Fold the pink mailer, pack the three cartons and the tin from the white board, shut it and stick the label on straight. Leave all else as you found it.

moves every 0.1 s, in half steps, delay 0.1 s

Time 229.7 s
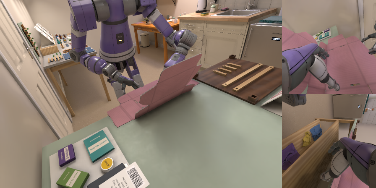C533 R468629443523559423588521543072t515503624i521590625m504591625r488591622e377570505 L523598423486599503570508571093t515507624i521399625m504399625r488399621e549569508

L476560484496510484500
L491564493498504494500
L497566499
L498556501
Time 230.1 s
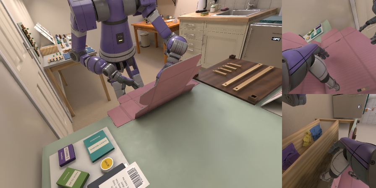C533 R468629443523559423588521543072t515503624i521590625m504591625r488591622e377570505 L517610419500600501578500563093t515507624i521399625m504399625r488399621e544571504

L498538501
L501520502
Lm500499501
Lm500498501
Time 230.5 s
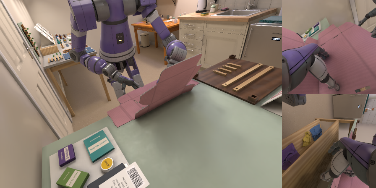C533 R468629443523559423588521543072t515503624i521590625m504591625r488591622e377570505 L517617419499600499578501563093t515507624i521399625m504400624r488399621e542573505

hold
R501494497
R499472498503498501500 Lm500498501
R497450497508498503500
R501438493513502505500
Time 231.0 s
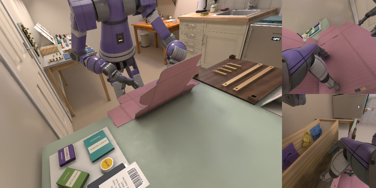C533 R467627443524560423588521543072t515503624i521590625m504591625r488591622e376569504 L517618419499600499578501563093t515507624i521399625m504400625r488399621e542573505

R507438486514504507500e519512499
R516438476516504507500e534524488 Lm500497501
R521442467516504507500r497499500e544536471 L502516504
R528452458518506506500
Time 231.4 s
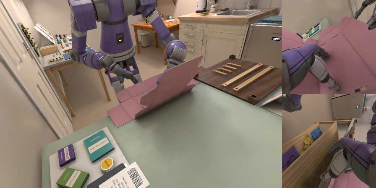C533 R468615441519568429587522545072t515503624i521590625m504591625r489592622e379571503 L517617419500600499578501563093t515507624i521399625m504400625r488399621e543573505

R532464452518506508500 Lm500496501
R535472444524508510500
R536482440527508513500r497501499e578538401
R532494437532510515500e572526386 Lt500502500
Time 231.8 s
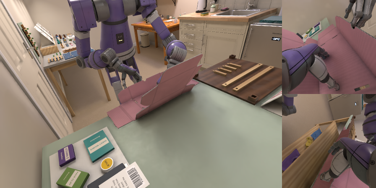C533 R473608432512578439587522545072t515503624i521590625m504591625r489589622e391580491 L517617418499600499577501563093t515506624i521399625m503398625r488399621e543573505

R528506437535510516500r496502500e567514390 Lm502498501
R521516446535510518500e554504395
R515518457535510516500e541496412 Lm503500501
R509516468527510513500e530492436
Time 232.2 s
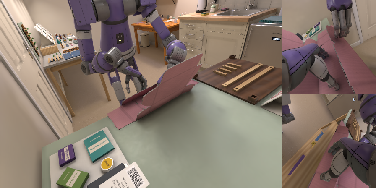C533 R479609422500591458587521545072t515503624i521590625m504591625r487593621e405584469 L517617418499600498577502564094t515507625i521399625m502397626r488399621e542573505

R503514477517508510500r498498501e518494460
Re510496476 Lt500501500i500501500m502499500
Lt501495501i500503501m501501500
Rr497498502 Lt501492501i500504501m501502500
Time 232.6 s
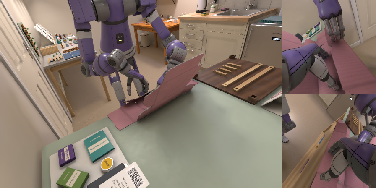C533 R480609419494596471587519546072t515503624i521590625m504591625r488592620e408583459 L517617418499600498577502564094t514507625i521400625m503396625r488399621e542573505

hold
Lt501494502
Rr497498502
hold
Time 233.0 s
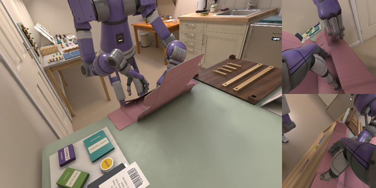C533 R480609419494596471587519546072t515503624i521590625m504591625r488592621e408583459 L517618419499600499577501563090t514504624i521402626m503395625r488399621e542573505

Rr497498502
hold
hold
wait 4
R495510498493502503500e481498501
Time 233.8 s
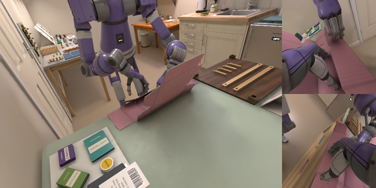C533 R480609419495596471587519546072t515503624i521590625m504591625r488591622e408583459 L517617419500600499577501563091t514504625i521402626m503395625r488399621e542573505

R490504508483500496500e463498515
R487496521473498492500
R485490532467496488500
R484490545466494486500 Lt501495501
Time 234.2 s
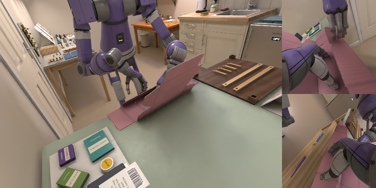C533 R478608422501591458587520545072t515503624i521590625m504591625r485590623e401583463 L517617419500600499577501563091t514505625i521403626m503395625r488399621e543573505

R479498554465494484500
R468512563465492484500r500501499 Lt501496501
R453520558470492484500r502502499 Li499500500
R434512523480494489500
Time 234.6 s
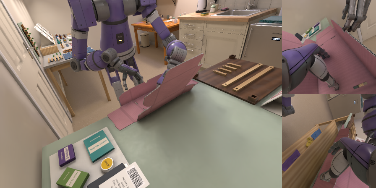C533 R473608433513577438587521544072t515503624i521590625m504591625r485590622e385579479 L517617419500600499578501563091t514505625i521403626m503395625r488399621e543573505

R416502481490498496500e402436499 Lt501496501
R407494452e406428467
R405490442500500500500e409418453 Lt501495501m501503501
R403486438e412402443
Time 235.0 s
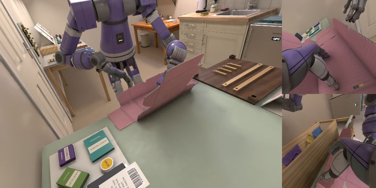C533 R456608429517572433587521544072t515503624i521590625m504591625r487591622e364566481 L517617419500600499578501563091t514505625i521402626m503395625r488399621e543573505

R403486438e420390442
R406486439e431382444
R414488445e446384449 Lt501496501
R449492465e474428468
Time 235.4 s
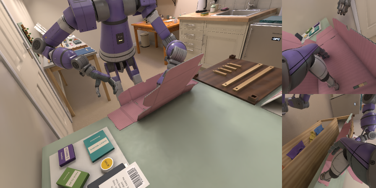C533 R435605416517572433587520544072t515503624i521590625m504591625r487591622e347542469 L517617419500600499578501563092t514505625i521402626m503395625r488399621e543573505

Re494476490 Lt501497501
Li500499500e492506501
hold
Lt501496501i500501500
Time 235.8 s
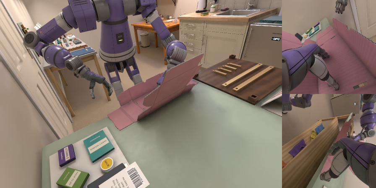C533 R431604413517572433587521544072t515503624i521590625m504591625r487591622e343533464 L517618419499600499578501563092t514505625i521402626m503395625r488399621e542573505

R508502503 Lt501494501
R542508524500498500500
R578514543500496500500e543602536
R599516552500496500500e564624545 Lt501495501
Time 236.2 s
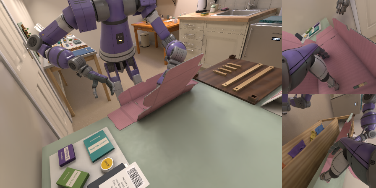C533 R437605416517572433587521545072t515503624i521590625m504591625r487591622e345538466 L517617419500600499578501563092t514505625i521403626m503395625r488399621e542573505

R601516551500496500500e575614540 Lt501497501i500499500
R601518551499494498500e583602539 Lt501498501
R596516549 Lt501499500i500498500m501502501
R590508541503496501500 Lt501498500i500499500
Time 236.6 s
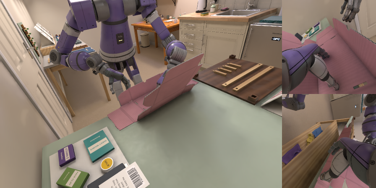C533 R458609427520571433585521547072t515503624i521590625m504591625r487591622e360562475 L517618418500600499578501563092t514506625i521402626m503395625r488399621e542573505

R582498520508498503500 Lt501496501i500501500m501503501
R564488487514500507500
R547482457522504511500 Lt501497501
R538488439531508517500e590530415 Li500499500
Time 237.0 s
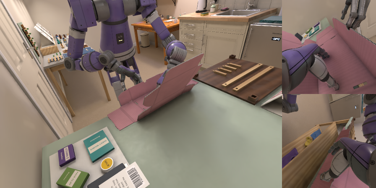C533 R473608429517576438584521549072t515503624i521590625m504591625r487591622e378575475 L517617419500600499578501563092t514505625i521402626m503395625r488399621e542573505

R533500434537510521500e596520413
R527510439539510521500e587510418
R518518449536510520500e572502433 Lt501497501i500501500
R508522466536510520500r499499500 Lt501496501
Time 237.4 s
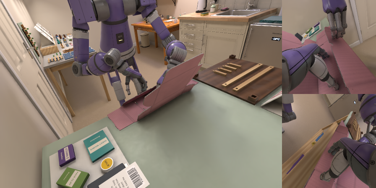C533 R479609418502591458584521550072t515503624i521590625m504591625r488592622e396580458 L517617419500600499578501563092t514505625i521401626m503395625r488399621e542573505

R500524478532510519500
R496530484525510518500 Lt501495501i500502501
R493534488518508517500 Lm501504501
R491532489511508515500r498499502
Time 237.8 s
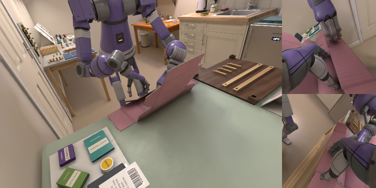C533 R480610417494597477584518551072t515503624i521590625m504591625r489591619e406579450 L517617419500600499577501563091t514504625i521402626m503395625r488399621e542573505

Rr498501503
Lt502494501
Rr497501504
hold
Rr497501504
Rr497500504 Lt502495501
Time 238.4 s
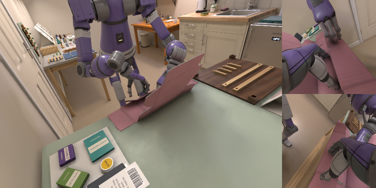C533 R481609417493598480584516551072t515503624i521590625m504591625r488590620e407579449 L517617419500600499577501563091t513504625i521402627m503395625r488399621e542573505

R489532489r497501504 Lt502496501i500501500
Rr496502504
Lt502497501m501503501
Li501500500
R489532489502506514500r496503503
R490530491496504512500
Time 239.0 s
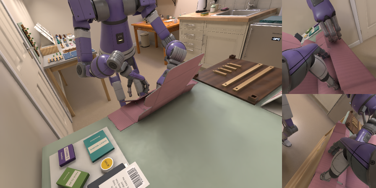C533 R480609417494598479584516551072t515503624i521590625m504591625r488590622e407579449 L517617419500600499577501563091t513504625i521402626m503395625r488399621e542573505

R491524493490502508500r496504502
R490516496479502502500 Lt502496501i500501500m501503501
R490508502472500494500r496504501
R485498517468498490500r497504500
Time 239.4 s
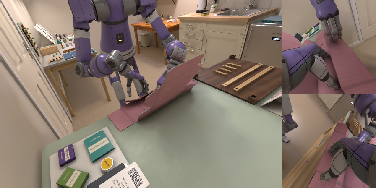C533 R480609417498595469584518551072t515503624i521590625m504591625r487591623e403580451 L517617419500600499578501563091t514505625i521402626m503395625r488399621e542573505

R481490532466496486500
R474490547465494484500e427496574
R469498556465492484500r499502499e420486585
R459512564466492481500e404470598 Lt501497501
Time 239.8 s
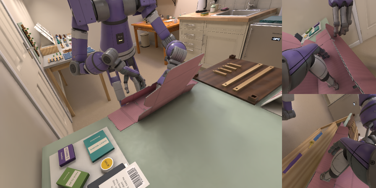C533 R476607424510584447585520549072t515503624i521590625m504591625r484594623e391579462 L517617419499600499578501563091t514505625i521402626m504396625r488399621e542573505

R448520556472494484500r502499499
R431514516481496491500r503497499
R419502471490496496500r503497499 Lt501495501
R414494443 Lt501495501m501504501
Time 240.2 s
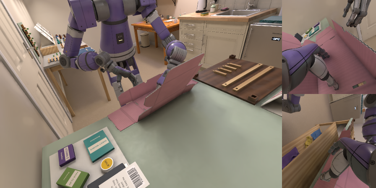C533 R464609430520572434585521549073t515503624i521590625m504591625r486592622e371571478 L517617419500600499578501563091t514504625i521402626m503395625r488399621e542573505

R410488433500500500500 Lt501494501i500501501
R409486432e428402445
R409486432e436390444 Lt501495501i500501500
R410488433e446378438
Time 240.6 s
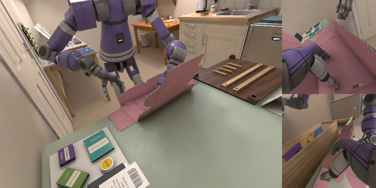C533 R445606417521572434584521549073t515503624i521590625m504591625r487591621e353552467 L517617419500600499578501563090t514504625i521403627m504395625r488399621e542573505

R419488436e462376434
R454492461e482422457
R484496483e496472484 Lt501496501m500503501
Re499502503 Li500499500
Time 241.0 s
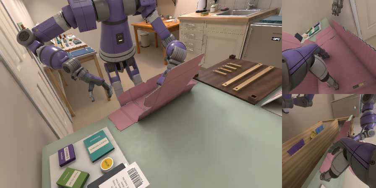C533 R432604407521572434584521549073t515503624i521590625m504591625r487591621e345529454 L517617418500600499578501563091t514505625i521403626m504396625r488399621e542573505

R500502500 Lt501497501m500502501
hold
hold
R500500500502502499500t500501500i500498500m500499500r500499500 Lt501494501i500502500m501503501
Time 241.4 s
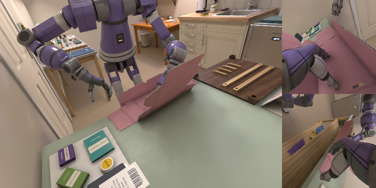C533 R432604407521572434584521549073t515503624i521590625m504591625r487591621e345529454 L517617419499600499578501563091t514505625i521402626m503396625r488399621e542573505

R504498500516512498500t500506500i500494500m500495500r500495500 Lt501493501
R508496499533524497500i500494500
R508494499540528497500t500505500m500495500r500495500 Lt501494501
R508494499542530496500t500504500i500497500m500499500r500497500 Lt501496501i500499500
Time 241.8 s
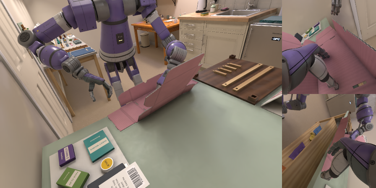C533 R433603407515581443590513542063t515508624i521585625m504587625r487587621e345530454 L517617419500600499578501563090t514504625i521403626m504395625r488399621e542573505

R508496499542530496500t500508500i500495500m500498500 Lt501497501
R509496496542530496500t500501500i500500501 Lt501498501i500498500m500502501
R507496497542530496500t500498500i500501500 Lt501499500
R507496497542530496500 Lt501497501i500499500m500503501
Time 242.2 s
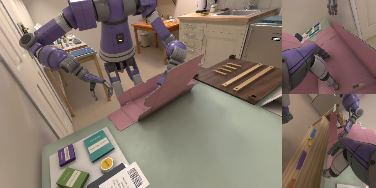C533 R434603408508594467597500523056t515513624i521583626m504584625r487585621e347533451 L517617419500600499578501563091t514505625i521402626m504396625r488399621e542573505

R507496497540530497500i500501500 Lt501494501i500502500
R507496497540530497500 Lt501493501i500503500m500504500
R505498496542530496500
R505498496542530496500 Lm501504501
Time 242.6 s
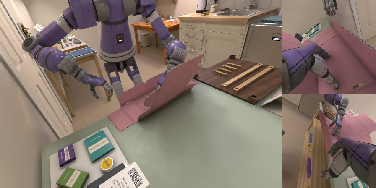C533 R435602408506600495600494500059t515510624i521584626m504584625r487585621e350537449 L517618419499600499578501563089t514503625i521403626m503396625r488399621e542573505

R506498498542530496500 Lt501496501m501503501
R506500498542532496500 Lt501497501i500500501
R506500498542532496500
R505500496540530497500 Lt501498501i500499500m500503501
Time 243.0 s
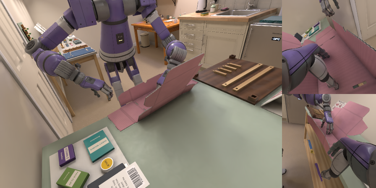C533 R437602409511597523597494476059t515510624i521584626m504584625r487585621e352541448 L517617419500600499578501563090t514504625i521403627m504396625r488399621e542573505

R503500497540530497500 Lt501499500i500498499m500502501
R504500498540530497500 Lt501496501i500500499m500503501
R504502498542530496500 Lt501491502i500501500m501504501
R504502498539530495500 Lt501489502i500502500m501505501
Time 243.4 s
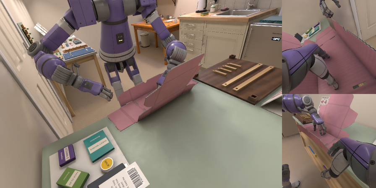C533 R438601410521586547589502455059t515510624i521584626m504584625r487585621e354544447 L517617418499600499578501563089t514504625i521405627m503396625r488399621e542573505

R504502498542530496500 Lt501489502
R504504498540530497500
R504510500535528496500 Li500501500
R505522502532524498500
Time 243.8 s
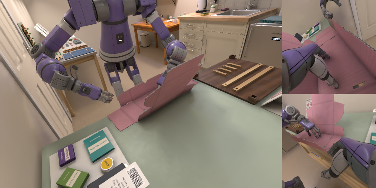C533 R439601410536569563578515439059t515510624i521584626m504584625r487585621e356547448 L517617418500600499578501563086t514502626i521407628m504397625r488399621e542573505

R512538508521514498500
R524548516
R537538526
R546522528
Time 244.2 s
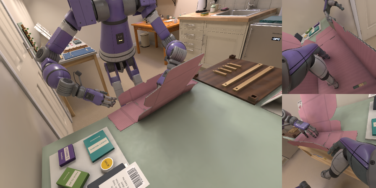C533 R443608413543560568573522435059t515510624i521584626m504584625r487585621e359552450 L517617418500600499578501563085t514502626i521408628m504397625r488399621e542573505

R546508511497500499500
R540504488496502495500
R534502467493502494500
R534500456492502492500
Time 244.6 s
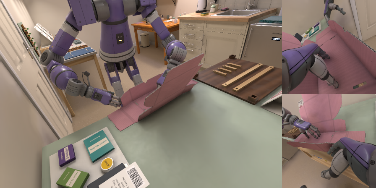C533 R452610414544560566572519434059t515510624i521584626m504584625r487585621e363557450 L517617418500600499578501563084t514501626i521408628m504398625r488399621e542573505

R540500460492506492500
R549502471494510492500 Lt501493501i500498499
R553504487494512492500
R554504499494512492500
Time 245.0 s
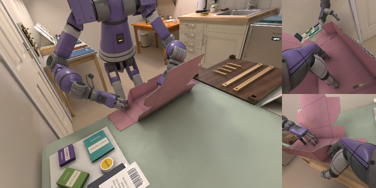C533 R461610407551560562570512430058t515510624i521582626m504584625r487585621e370563447 L517617418500600499578501563084t514501626i521408628m504398625r488399621e542573505

R555504512494512492500
R552504522494512492500i500503499 Lt501494501m500502500
R549504534497508493500 Li500497499
R541502537501506493500 Lt501495501
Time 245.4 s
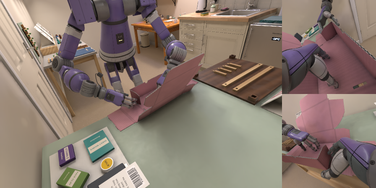C533 R472611409559559554565505424059t515510624i521584625m504584625r487585621e374567450 L517617418500600499578501563084t514501626i521408628m504398625r488399621e542573505

R525502524i501502500
R508502510 Lt501496501
Li500497499
Ri500499500
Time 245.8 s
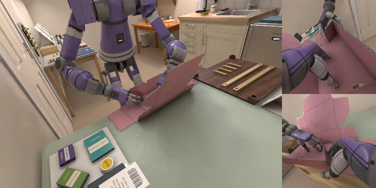C533 R476611414562557554563504423060t515510624i521586625m504584625r487585621e376570454 L517617418500600499578500563084t514501626i520407628m504398625r488399621e542573504

Ri500499501 Lt501495501m500502501
Li500498499
R502502499i500498501
Lt501494501
R502502499
hold
